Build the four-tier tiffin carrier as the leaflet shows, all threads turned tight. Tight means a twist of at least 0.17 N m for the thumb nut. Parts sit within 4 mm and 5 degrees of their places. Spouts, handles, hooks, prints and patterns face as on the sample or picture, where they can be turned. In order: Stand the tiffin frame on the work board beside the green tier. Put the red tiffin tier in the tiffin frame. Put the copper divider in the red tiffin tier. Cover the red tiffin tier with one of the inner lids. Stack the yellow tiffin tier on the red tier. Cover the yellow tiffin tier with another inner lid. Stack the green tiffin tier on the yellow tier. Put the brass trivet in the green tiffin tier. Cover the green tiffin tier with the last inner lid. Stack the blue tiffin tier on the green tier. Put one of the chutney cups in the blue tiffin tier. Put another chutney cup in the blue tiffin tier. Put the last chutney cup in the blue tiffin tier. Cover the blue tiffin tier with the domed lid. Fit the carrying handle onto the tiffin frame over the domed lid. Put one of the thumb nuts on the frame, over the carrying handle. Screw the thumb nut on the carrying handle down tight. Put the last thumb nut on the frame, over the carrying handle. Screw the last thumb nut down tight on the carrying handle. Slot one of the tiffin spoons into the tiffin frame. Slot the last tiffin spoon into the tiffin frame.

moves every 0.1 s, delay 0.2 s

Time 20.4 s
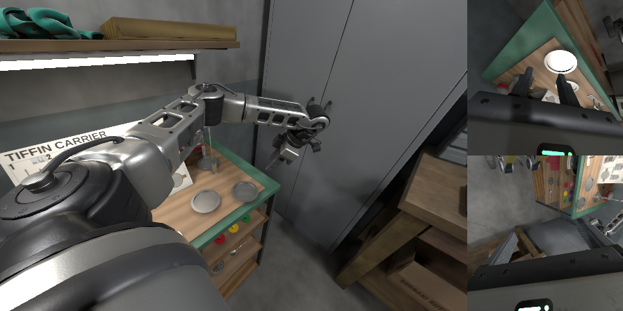C535 R577522210474585546434450556110e589526132 L534588360459589521474511404045e483528342 E549536

hold
hold
hold
hold
hold
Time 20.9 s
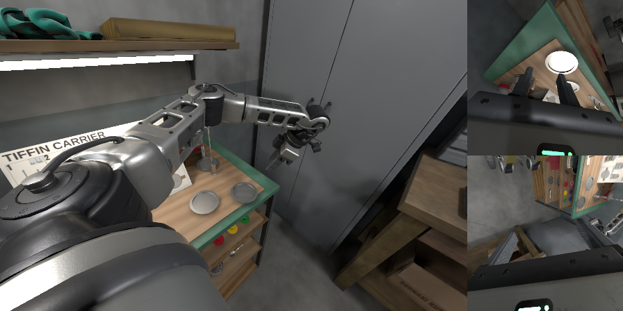C535 R577522209474585546434450556110e590526133 L534588360459589522473511404045e485528343 E549535

L494501502500497501500e498495500
L486502506499494502500e495494501
L473503512498489503500e487498503
L462505518498485505500
L457506521498483505500
